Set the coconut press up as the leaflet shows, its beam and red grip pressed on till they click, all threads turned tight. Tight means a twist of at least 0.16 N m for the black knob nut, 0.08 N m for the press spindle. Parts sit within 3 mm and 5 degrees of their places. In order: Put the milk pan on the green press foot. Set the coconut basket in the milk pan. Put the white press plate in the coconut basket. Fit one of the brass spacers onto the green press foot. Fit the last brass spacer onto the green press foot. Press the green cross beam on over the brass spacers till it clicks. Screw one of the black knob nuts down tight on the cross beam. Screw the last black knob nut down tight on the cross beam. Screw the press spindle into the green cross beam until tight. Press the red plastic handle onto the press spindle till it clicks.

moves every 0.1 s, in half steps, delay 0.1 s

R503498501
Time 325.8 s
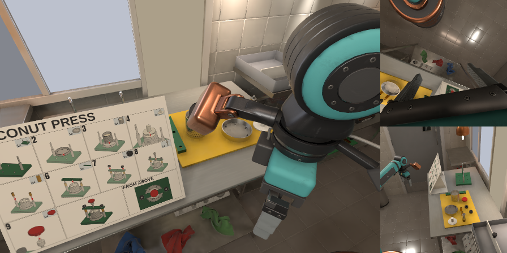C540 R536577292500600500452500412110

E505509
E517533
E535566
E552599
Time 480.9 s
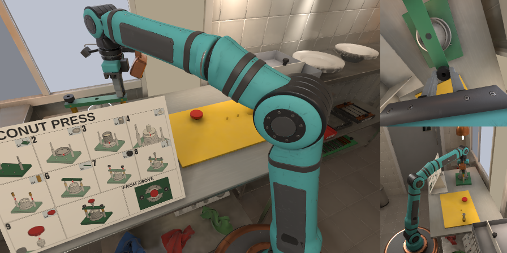C540 R441593405500600500489500599029

R502496498500512500500
R502496498500524500500
R502496498500522500500
hold
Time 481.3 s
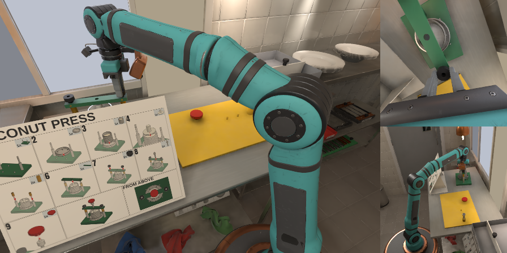C540 R441593405500600500497500600029

hold
R502496498500504502500
hold
hold
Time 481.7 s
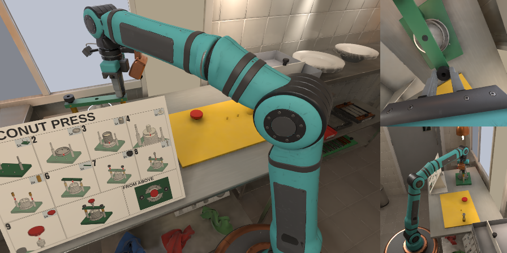C540 R441593405500600500500500600029

R502496498500500500517
R502494498500498500500
R504474500
R508454500500498502500
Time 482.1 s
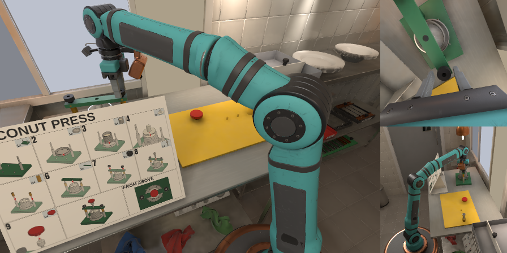C540 R441592405500600500499500600046

R530442504500494502500
R558446509500488500500
R592466518500478500500
R617488523500470500503
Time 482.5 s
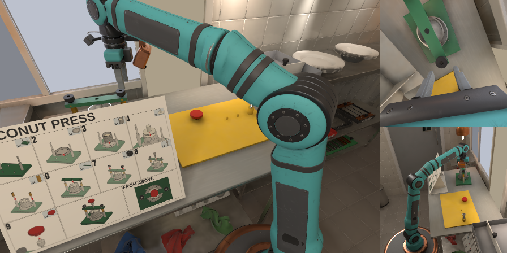C540 R447583407499600500494500600046

R630504524500460500500
R634508524500456500500
R634510525502452500500
R632512526502450501500
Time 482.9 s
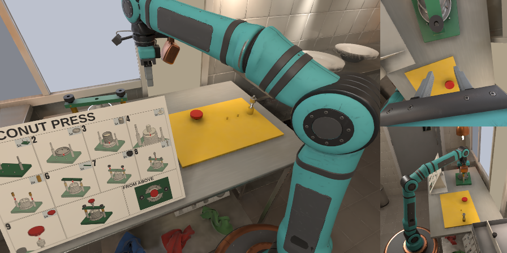C540 R470584411499600499470500595049

R633514525503446499500
R633514526501444498500
R633514525501444498500
R634514525501444498500
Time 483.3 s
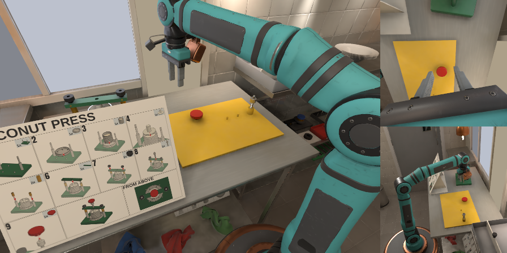C540 R494587416499600499439500579049

R633514525501442498500
R633514525501442499500
R633514525502442499500
R633516525502442499500
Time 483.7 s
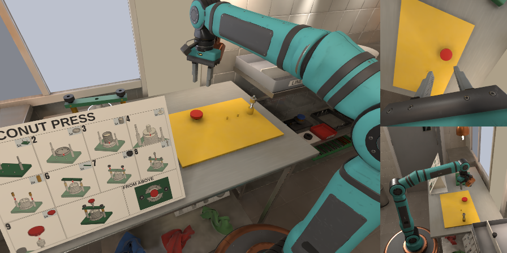C540 R518590421499600499415500553049

R631516525502444499500
R631518525502446499500
R631518525502450499500
R630520525502452500500
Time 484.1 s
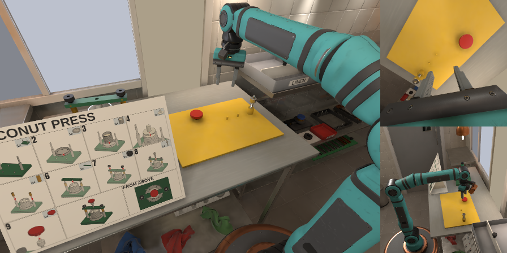C540 R542594426499600499402499520049

R624524524502456498500
R614530522500462498500
R598534518500470498500
R577536515500476498500
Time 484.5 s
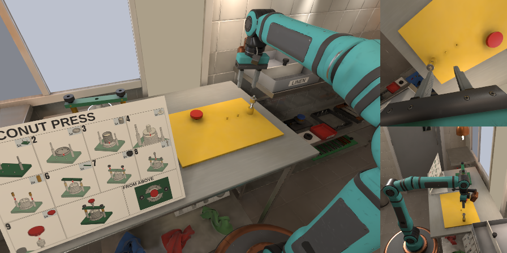C540 R564599430499600499400499493049

R549536510502484498500
R528532505
R510522499
hold
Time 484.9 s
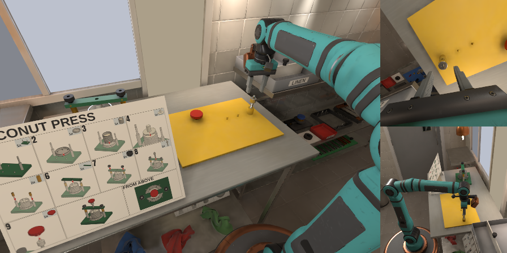C540 R572605432499600500401499484049

R500500498500500500500
hold
hold
hold
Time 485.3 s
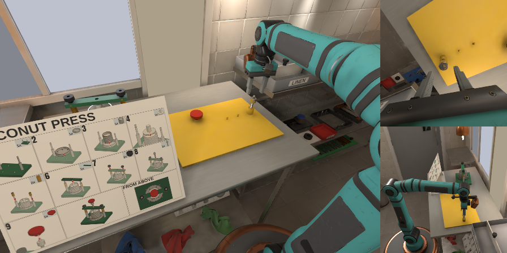C540 R573606432499600500401499484049

hold
R498498498
R496498497
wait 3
R501516492
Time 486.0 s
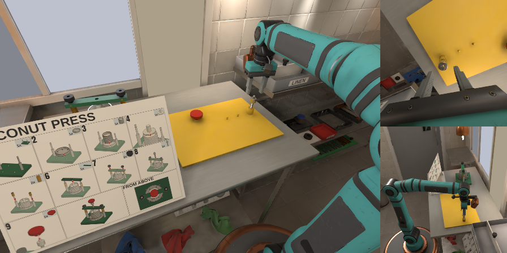C540 R572606432500600500401500484049

R504532488500502498500
R504542490
R501538494
R501532496
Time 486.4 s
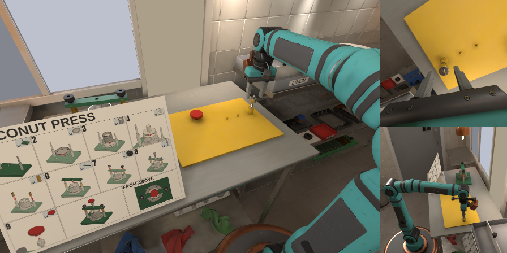C540 R573612431500600500401500485049

R500522498
R500512498
hold
hold
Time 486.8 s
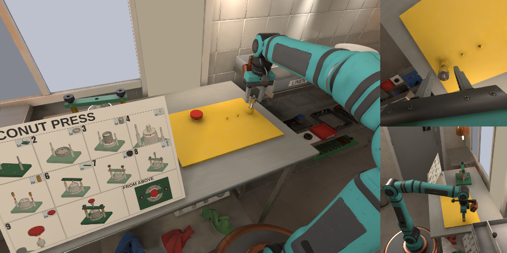C540 R573616431500600500401500485049

R500498498502500500467
hold
hold
hold
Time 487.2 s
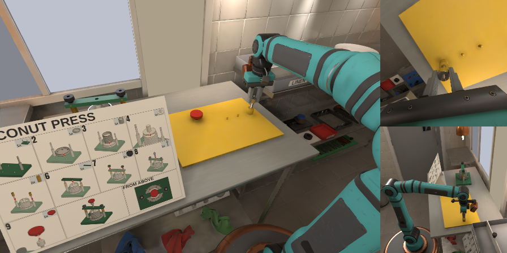C540 R573616431500600500401500485025

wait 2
R500482498
R498464498
R498446498
R497436495500498500500
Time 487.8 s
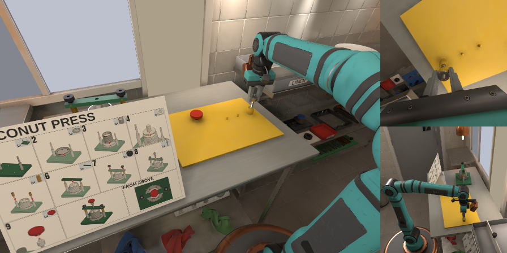C540 R573614431500600501401500485025

R481428493500488500500
R459422490500474500500
R433416486500458500500
R416412481500446500500
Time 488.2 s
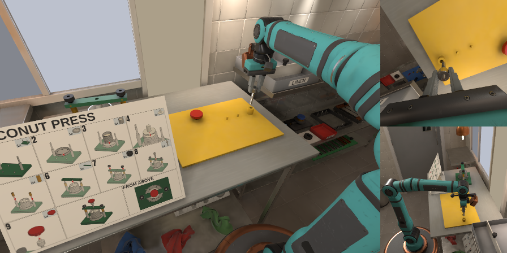C540 R569602430500600501402500478025

R406410478499436502500
R401414478499430502500
R395420476499424502500
R390430476499422502500
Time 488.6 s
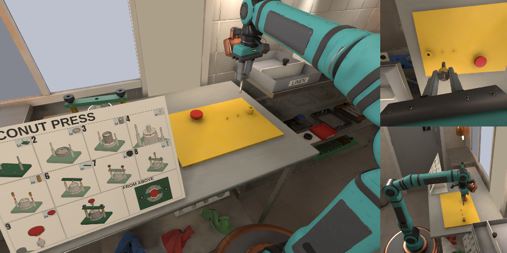C540 R553586427500600501417501444025

R384440475499418502500
R381450474499414501500
R375460473498410501500
R375470473498408501500
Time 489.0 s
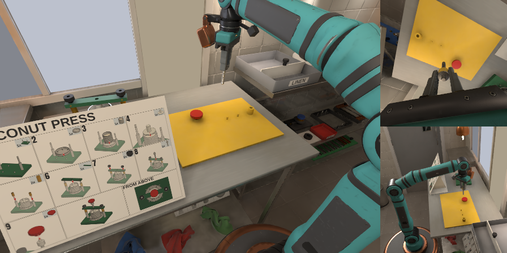C540 R533575423500600500456500410025

R372478475500406500500
R372484473500404502500
R371490473500404502500
R371492471498404502500
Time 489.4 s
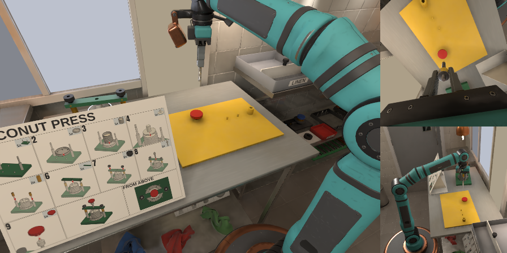C540 R510570418500600501513500401025

R370496473498404501500
R369498473499406502500
R372500473499406502500
R371500473500408500500
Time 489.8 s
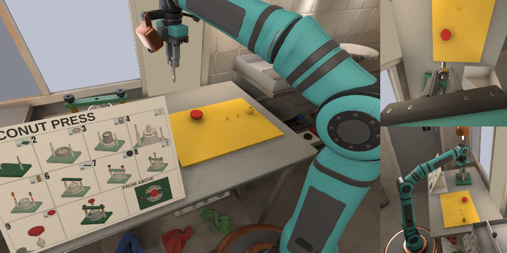C540 R486569413500600500567500426025

R372500474500410500500
R371500472500414500500
R374498473499416503500
R374496472499420502500
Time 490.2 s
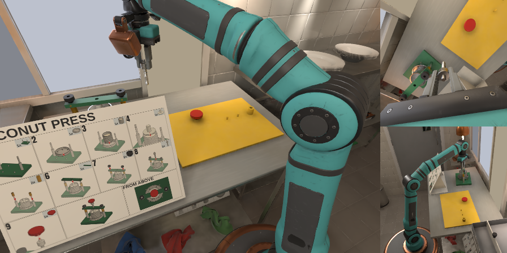C540 R462570408501600500597499474025

R375498472500426502500
R376498472500430500500
R384502475500438500500
R396508479500448500500
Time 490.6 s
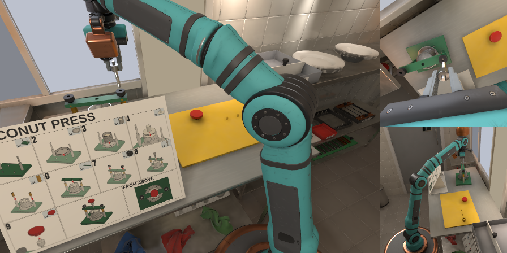C540 R439570404500600500598500522025

R418518481499462502500
R441526486499474502500
R469530491499486502500
R490528497
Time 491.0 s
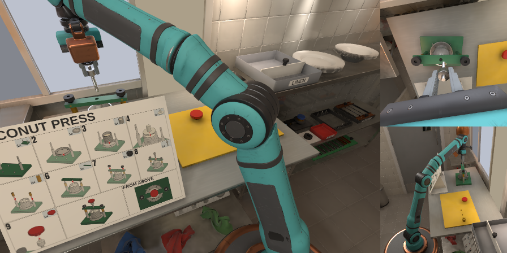C540 R422573400500600500588500548025

R501518498
R504508498
hold
hold
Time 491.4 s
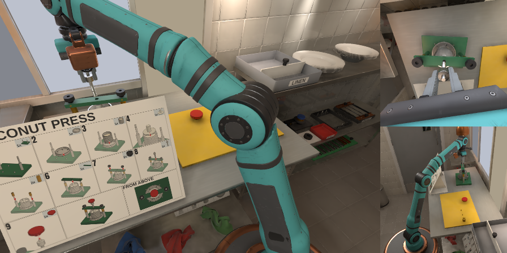C540 R420577400500600499587501550025

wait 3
R504496500
R506496501
hold
hold
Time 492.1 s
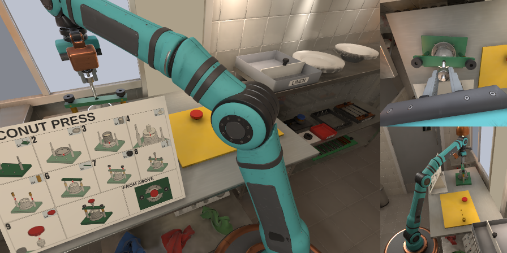C540 R421578400500600499587500550025

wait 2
R503500499503500499500
R503504499
R502508497
R503506499
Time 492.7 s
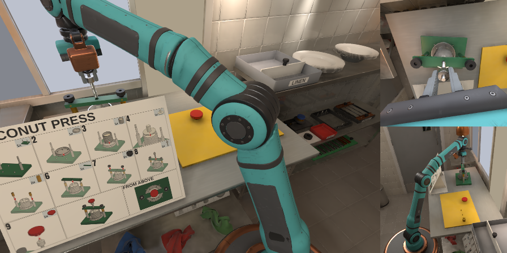C540 R421578400500600500587500550025

R503506499
R503502499500510500500
R503500499500528500500
R503498499500564500500
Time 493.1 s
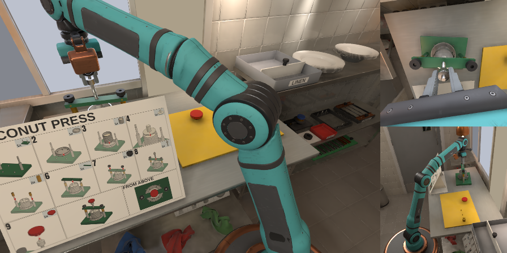C540 R421580400500600500587500549025

R503498499500598500500
R503498499500620500500
R504498499500626500500
R504498500500628500500
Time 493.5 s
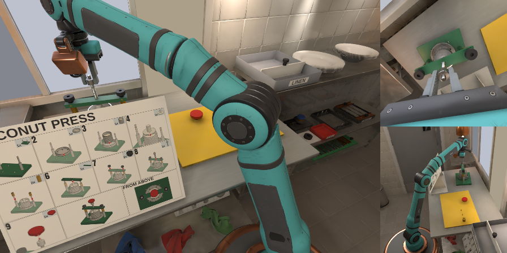C540 R421580400500600500600500498025

R504498499500628500500
R504498498501628502500
R504498499501628502500
R503498500501628501500
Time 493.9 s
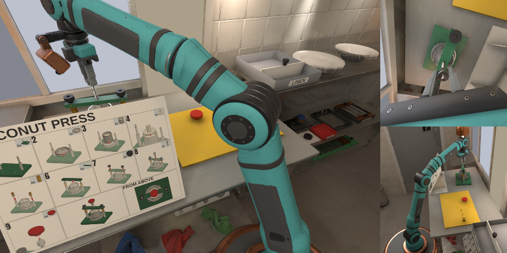C540 R421580400500600500568500426025

R504498500502628501500
R504498499502628501500
R504498499502628500500
R504498500502628500500
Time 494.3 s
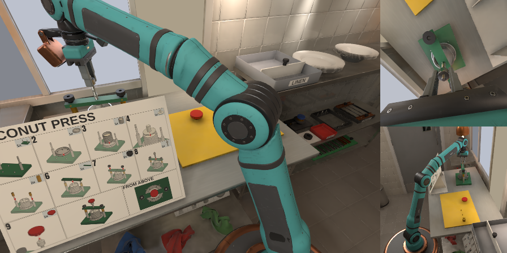C540 R421580400500600500493500400025

R504498499502628499500
R504498500502628499500
R504498499502628499500
R504498498501628498500
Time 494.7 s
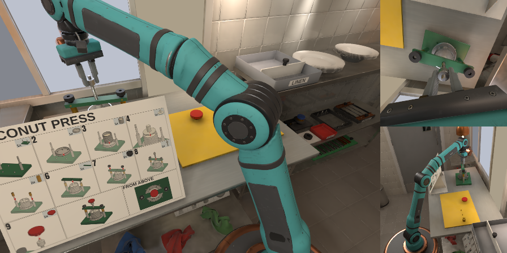C540 R421581400500600500423500436025

R505498498501614498500
R505498497502586499500
R504498498502560498500
R506498498500546498500
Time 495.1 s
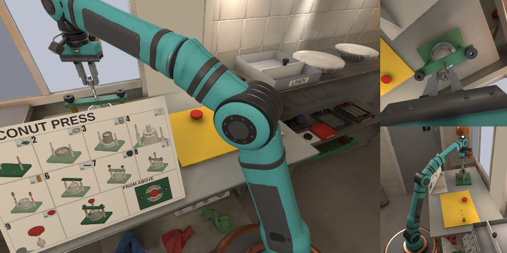C540 R421581400500600500400500502025

R506498497500544500500
R506498499500544500500
R506498499500546500500
R506498498500568500500
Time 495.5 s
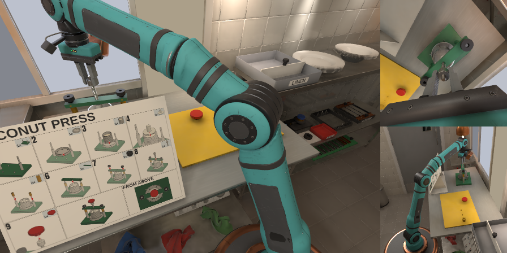C540 R421581400500600500405500531025

R506498498500598500500
R504498498500618500500
R503498498500626500500
R504498498500628500500
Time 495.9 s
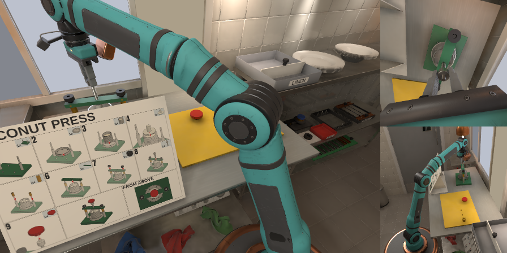C540 R421581400500600500435500576025

R504498497500628500500
R503498497500612500500
R504498498500570500500
R504498498
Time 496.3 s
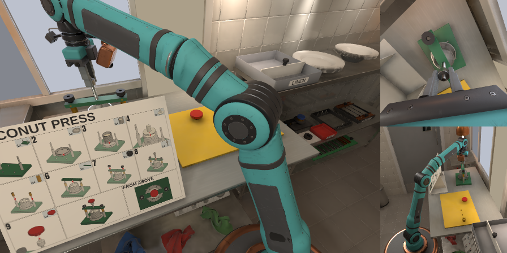C540 R421581400500600500507500600025

hold
hold
R504496499500500500500
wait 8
R503498497500488500510
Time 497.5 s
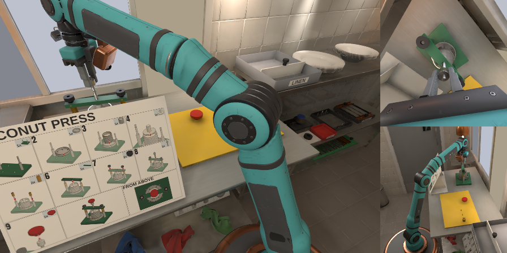C540 R421581400500600500521500598025

R503498497500470500509
R504498497500434500500
R504498497500402500500
R504498500500380500500
